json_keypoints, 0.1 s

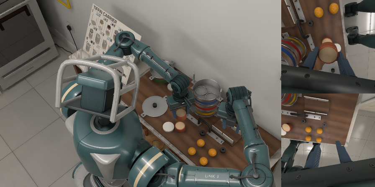R 414 -252 273, 2 0 -100, 36 -93 1, 40. L 378 -19 175, 1 -1 -100, -90 44 -1, 49. Base. Camera -217 -587 1378, 36 51 -78, 74 -67 -10
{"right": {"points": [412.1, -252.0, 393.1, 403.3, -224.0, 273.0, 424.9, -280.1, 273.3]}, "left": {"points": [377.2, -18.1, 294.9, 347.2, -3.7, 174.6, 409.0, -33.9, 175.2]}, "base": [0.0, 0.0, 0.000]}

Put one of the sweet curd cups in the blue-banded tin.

{"right": {"points": [411.8, -256.6, 395.3, 402.6, -228.4, 275.2, 423.0, -285.0, 275.4]}, "left": {"points": [426.4, -5.3, 306.9, 399.5, 3.7, 186.6, 455.1, -15.5, 187.2]}}
